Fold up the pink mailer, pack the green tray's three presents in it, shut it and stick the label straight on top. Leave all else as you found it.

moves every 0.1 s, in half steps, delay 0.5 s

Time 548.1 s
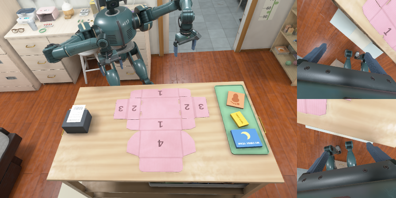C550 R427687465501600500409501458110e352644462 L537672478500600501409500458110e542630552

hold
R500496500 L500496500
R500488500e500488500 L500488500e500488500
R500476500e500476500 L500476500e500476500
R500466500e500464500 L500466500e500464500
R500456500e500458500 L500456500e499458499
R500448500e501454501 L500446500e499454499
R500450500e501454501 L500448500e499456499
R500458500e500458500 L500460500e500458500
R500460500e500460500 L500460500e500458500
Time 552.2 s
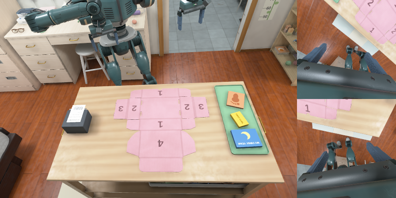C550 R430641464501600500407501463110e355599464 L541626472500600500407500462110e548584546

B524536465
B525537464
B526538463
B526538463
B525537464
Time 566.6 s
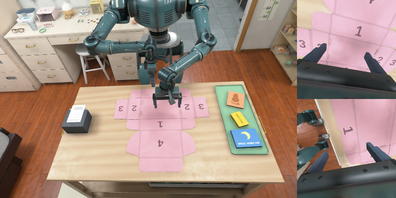C550 R489691445500600491496491400110e414634458 L504690394500600500400500504110e557637448

R499542501 L499534499
R500532500 L500530500
R500526500 L501526501
R500522497
R500522497
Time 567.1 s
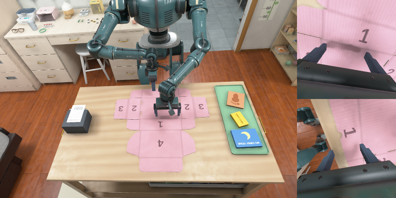C550 R489705445499600491496491400070e415641460 L504711394500600501400500504110e552646451

R500520497
hold
hold
R497510483 L500530503502500490500
R496502470 L499532504502500484500
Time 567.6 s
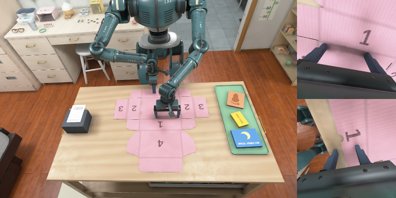C550 R489714445499600491496491400050e416645461 L503714394499600500400499504109e551647451

R495500463 L500534508502498484500
R497500472 L501536513
R499500479 L501536516
R499498479 L501536516503500489500
R499494479
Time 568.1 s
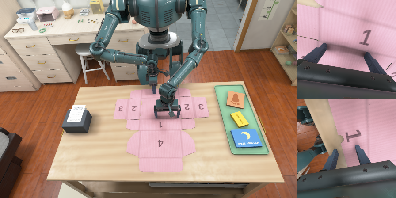C550 R489715445499600493496493400051e416646461 L503714394500600499400500504109e550647451

R499488479
R499480479
R497476477
R497476477
R497480477
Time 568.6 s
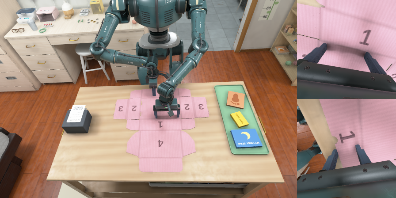C550 R489715441499600494496494400052e417645461 L503714394502600498400502503109e550647451

R499486479
hold
hold
hold
R499510490 L500536511
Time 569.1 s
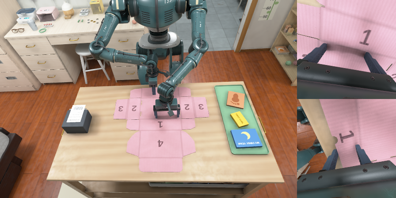C550 R489711441499600494496494400052e417644460 L503714394502600498400502503109e550647451

R499520499 L500536508
R499526507 L500536506
R500522511e501504501 L501536504
R500516508 L501536504
R499510496
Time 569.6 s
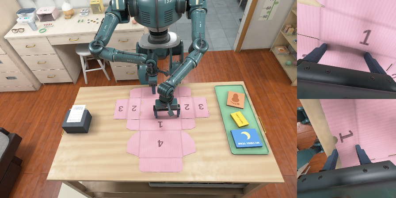C550 R489709441499600494496494400052e416643460 L503714394502600498400502503109e550647451

R497506483 L501536510
R499500476 L501536513
R499484479497500500500 L501536516
R499468482494500500500
R499460479492502500500
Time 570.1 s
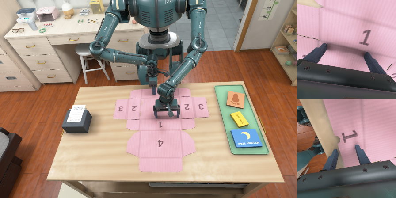C550 R489714443499600491496491400050e416645461 L503714394502600499400502504108e549647451

R499460473489502500500
R499458467483500500500
R499458465475500500500 L501536513
R499464459466500500500 L501536510
R499470453459500501500 L501536507
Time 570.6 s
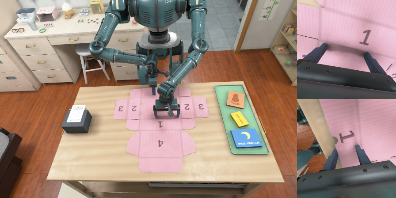C550 R489710441499600490496490401051e416642460 L503714394502600498400502503109e550647451

R498476449456500501500 L501534507504502493500
R496482450456500501500 L501534507504502496500
R495488449458502502500 L501532507503500497500
R495494449459502501500e506500497 L501530507503500497500
R495506449460500502500
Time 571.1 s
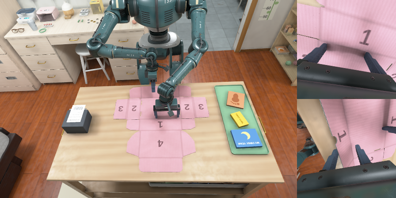C550 R488700434498595470496470405050e415637459 L503714394502600499400502503109e549647451

R496510453460500502500
R496516459460500502500
R496520465462500501500
R497526472465500501500
R499526479467500501500
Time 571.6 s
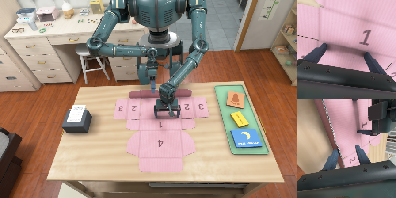C550 R488696424497580440496440420050e416637459 L503714394499600499400499504109e551648451

R499520484482500501500
R497518483493500501500
hold
hold
hold
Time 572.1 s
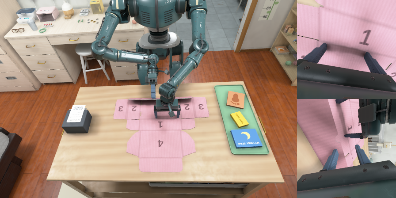C550 R488699416496554416497416446049e419644459 L503714394499600499400499504109e551648451

R497492517e497490497
R497470548501502499500
R488466568509512492500
R481470569514526483500
R471482568523542475500
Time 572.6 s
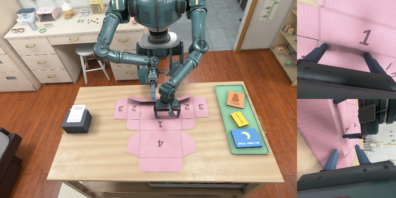C550 R488700415495547412498412453049e421646460 L503714394499600499400499504109e551648452

R463492565531552466500
R456498557534558464500e480536525
R451504548534558466500e474532528
R449514533534558466500e462512524
R445522521533558465500e448478515
